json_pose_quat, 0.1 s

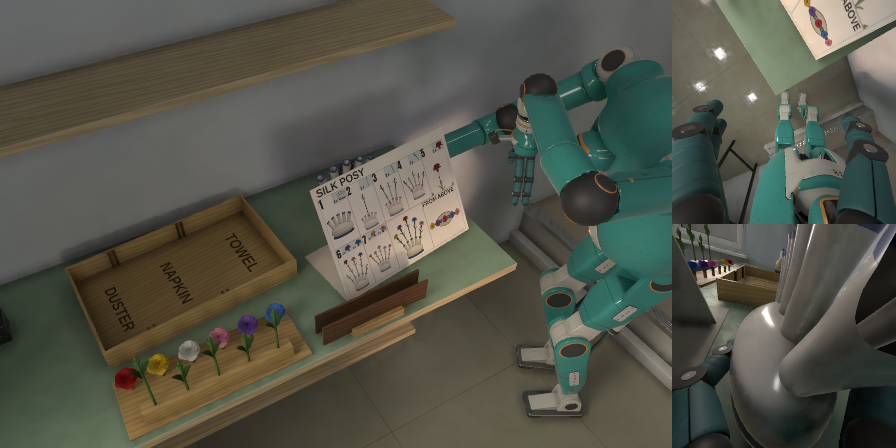R 759 -57 63, 87 47 -15, 49 -83 27, 87, tips 0 -55 145, 12 48 146, -12 50 146. L 355 115 267, 0 0 -100, 0 -100 0, 126, tips 0 75 145, 12 -74 147, -12 -74 147. Base. Camera 688 1205 1159, 6 -71 -70, -100 -7 -1
{"right": {"position": [0.759, -0.057, 0.063], "rotation": [0.069, -0.702, -0.284, -0.650], "gripper": 0.087, "thumb": [0.000, -0.055, 0.145], "index": [0.012, 0.048, 0.146], "middle": [-0.012, 0.050, 0.146]}, "left": {"position": [0.355, 0.115, 0.267], "rotation": [0.000, 1.000, 0.000, -0.001], "gripper": 0.126, "thumb": [0.000, 0.075, 0.145], "index": [0.012, -0.074, 0.147], "middle": [-0.012, -0.074, 0.147]}, "base": [0.000, 0.000, 0.000]}

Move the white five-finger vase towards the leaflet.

{"right": {"position": [0.734, -0.080, 0.067], "rotation": [0.067, -0.701, -0.282, -0.652], "gripper": 0.072, "thumb": [0.000, -0.020, 0.141], "index": [0.012, 0.023, 0.144], "middle": [-0.012, 0.023, 0.144]}, "left": {"position": [0.354, 0.115, 0.267], "rotation": [0.000, 1.000, 0.000, 0.000]}}
